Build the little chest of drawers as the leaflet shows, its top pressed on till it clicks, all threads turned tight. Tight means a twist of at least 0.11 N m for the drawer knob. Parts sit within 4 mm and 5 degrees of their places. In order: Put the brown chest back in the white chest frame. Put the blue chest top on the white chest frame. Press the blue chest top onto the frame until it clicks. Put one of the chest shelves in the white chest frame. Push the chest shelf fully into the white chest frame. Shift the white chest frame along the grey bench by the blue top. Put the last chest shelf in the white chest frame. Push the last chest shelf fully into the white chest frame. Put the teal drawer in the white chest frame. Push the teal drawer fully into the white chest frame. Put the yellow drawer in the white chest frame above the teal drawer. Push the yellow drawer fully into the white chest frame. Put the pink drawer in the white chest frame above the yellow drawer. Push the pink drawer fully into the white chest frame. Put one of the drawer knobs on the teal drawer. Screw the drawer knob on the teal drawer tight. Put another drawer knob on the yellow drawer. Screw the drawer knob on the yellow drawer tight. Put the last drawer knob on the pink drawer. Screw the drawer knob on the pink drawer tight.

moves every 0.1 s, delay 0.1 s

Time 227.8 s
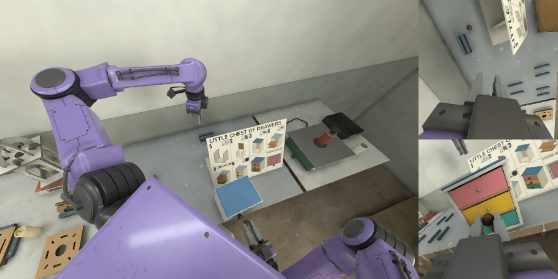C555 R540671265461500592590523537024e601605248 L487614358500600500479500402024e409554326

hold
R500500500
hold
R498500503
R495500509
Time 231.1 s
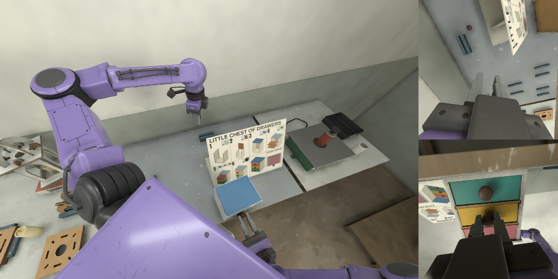C555 R537671273461500592408499461024e614608226 L487614358500600500479500402024e409554327

R500500500473501566500e503504485
R500500500473500567500
R500500500473500567500
R500500501473500567500e502502487
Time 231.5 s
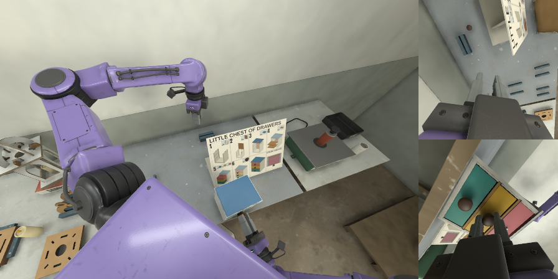C555 R537670273462500592438426474024e615609221 L487614358500600500480500402024e409554327

R500500500473500566500
R500500500473500566500
R500501500472500566500e501502489
R500501500473500566500
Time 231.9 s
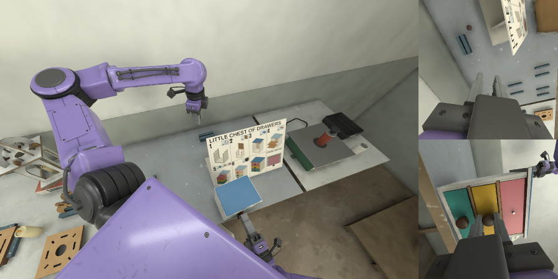C555 R537671273462500592507400503024e616610216 L487614358500600500480500402024e409554327

R500501500473500566500
R500500500473500567500e500503491
R500500500474500563500
R500500500481500546500
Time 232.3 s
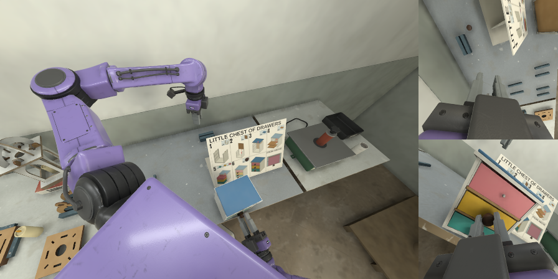C555 R537671273462500592572438530024e616611213 L487614358500600500479500402024e409554327

hold
hold
hold
hold
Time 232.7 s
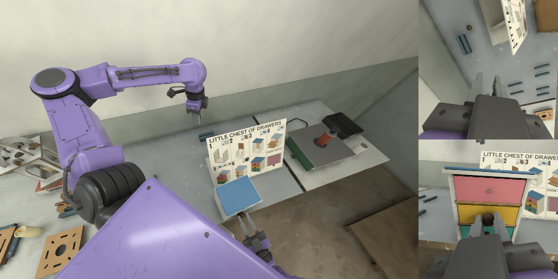C555 R537671273462500592590476537024e616611211 L487614358500600500480500402024e409554327

R500499501509500478510
R499499502518500456507e500498508
R499499501526500437500
R499500501528500431500e499498513
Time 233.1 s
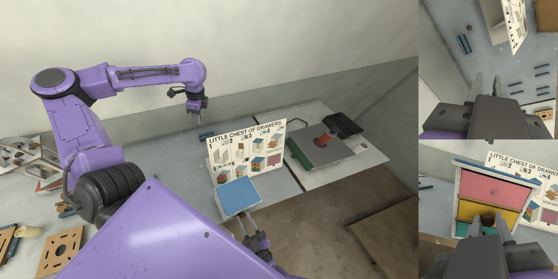C555 R537671273462500592579449533031e616611212 L487614358500600500480500402024e409554327

R500500500529500429500
R500500500529500429500
R500500500529500429500e499497513
R500500500529500430500
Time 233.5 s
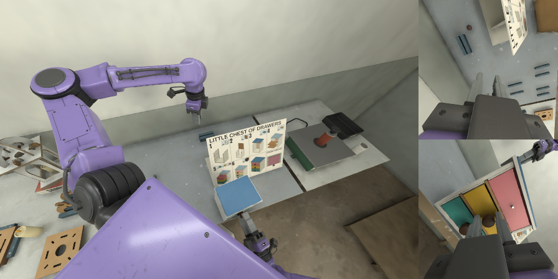C555 R536671273461500592515401506031e616610216 L487614358500600500479500402024e409554327

R500500500529500430500e498497516
R500500500529500430500
R500500500529500429500e497497517
R500499500529500429500
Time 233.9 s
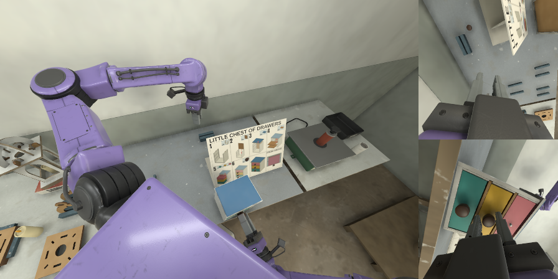C555 R536671273461500592440424475031e615609220 L487614358500600500480500402024e409554327

R500500500529500429500e496497518
R500500500529500430500
R500500500529500430500e494497520
R500500500529500430500
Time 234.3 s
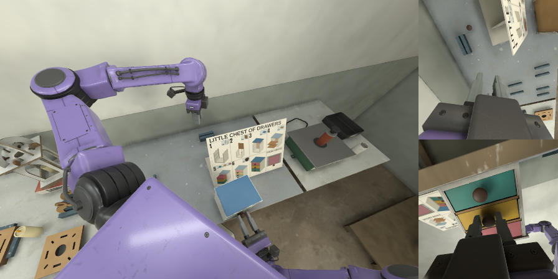C555 R536670273461500592408501461031e614608226 L487614358500600500480500402024e409554327

R500499500529500429500e492496521
R500500500529500429500
R500500500529500429500e490496522
R500500500529500430500
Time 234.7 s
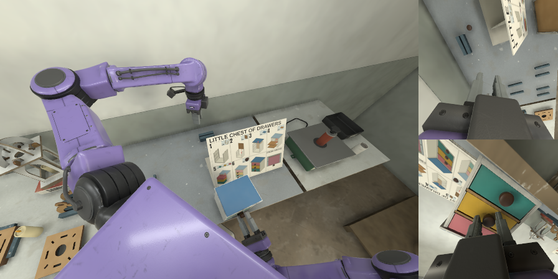C555 R537670273462500592441577476031e612607232 L487614358500600500480500402024e409554327

R499500500529500430500e488496523
R500500500527500433500
R500500500519500452500
R500500500511500473500
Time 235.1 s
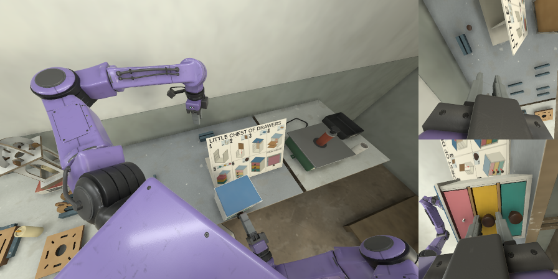C555 R537671273461500592515599506031e608606239 L487614358500600500479500402024e409554327

hold
hold
R500500500
hold
R500500500495500513485
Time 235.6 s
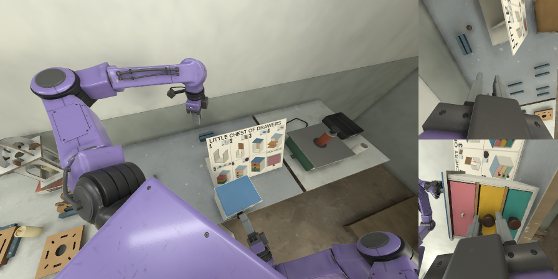C555 R536671273461500592529595512031e607605241 L487614358500600500479500402024e409554327

R500500500486500534500e506502491
R500500500477500554500
R500500500473500566500e510504481
R500500500471501570500
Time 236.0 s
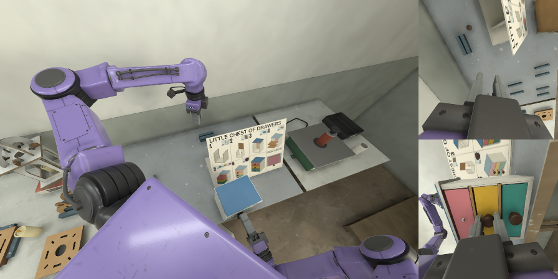C555 R536670273461500592501600500024e608606239 L487614358500600500480500402024e409554327

R500500500471501571490e509504479
R500500500471500570500
R500499500472500570500
R500499500472500570500e507503480
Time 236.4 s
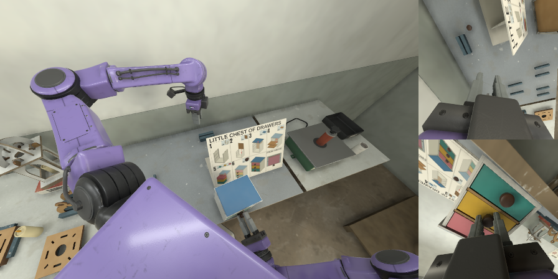C555 R536671273462500592430565471024e612607232 L487614358500600500480500402024e409554327

R500499500471500571500
R500500500471500571500e505503484
R501500500471501571500
R501500500471501571500
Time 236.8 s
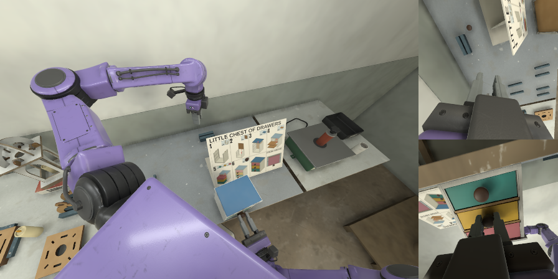C555 R536671273461500592409484462024e614608225 L487614358500600500479500402024e409554327

R500499500471501571500e503503484
R500500500472501571500
R500500500472500570500
R501500500472500570500e501503487
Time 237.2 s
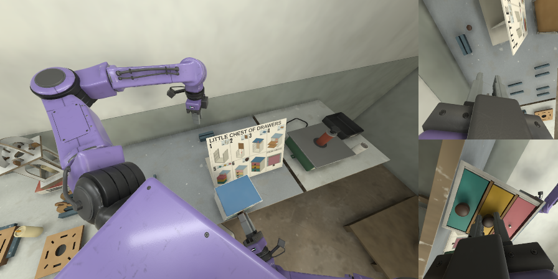C555 R536670273462500592453414481024e615609220 L487614358500600500480500402024e409554327

R501500500471500570500
R501500500471500571500
R500500500471500571500e501502489
R500500500471500571500
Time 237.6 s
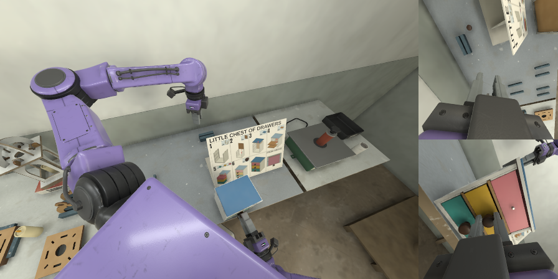C555 R536671273462500592530405512024e616610215 L487614358500600500479500402024e409554327

R500500500471500571500
R500500500476500559500
R500500500485500537500
R500500500493500516500
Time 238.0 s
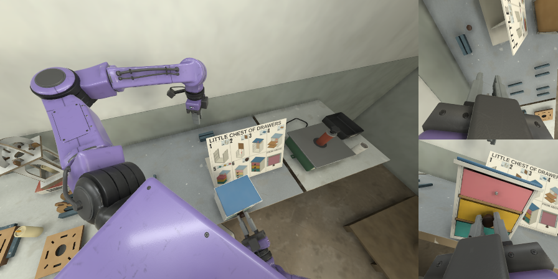C555 R536670273462500592585462536024e616611211 L487614358500600500480500402024e409554327

hold
hold
hold
R500500500509500478510e500499506
